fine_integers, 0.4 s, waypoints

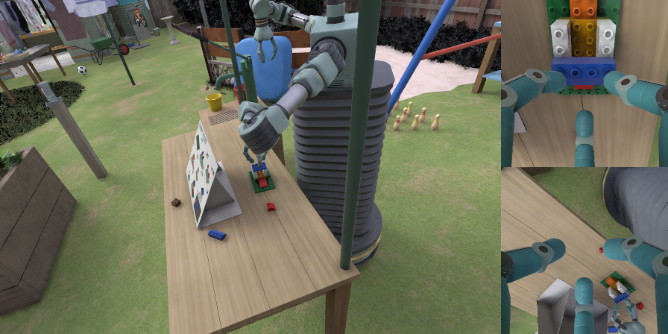R 365 -189 420, 0 0 -100, -69 72 0, 39, tips 0 -28 146, 24 14 146, -24 14 146. L 326 279 118, 0 0 -100, -54 -84 0, 39, tips 0 28 146, 24 -14 147, -24 -14 147. Base. Camera -15 1163 802, 32 -73 -60, -95 -28 -16
36470,-18929,42040,11662,-29138,-15,3927,0,-2760,14620,2390,1378,14622,-2414,1363,14643,32592,27884,11842,30151,-8789,-10,3940,0,2792,14640,2393,-1382,14651,-2395,-1363,14669,0,0,0

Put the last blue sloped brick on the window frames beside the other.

36478,-18925,42023,11658,-29138,-32,3923,0,-2783,14628,2366,1391,14663,-2363,1391,14715,32542,29273,14158,30279,-7538,-60,8415,0,5280,14646,4565,-2662,14657,-4526,-2659,14673,-5,-4,-1
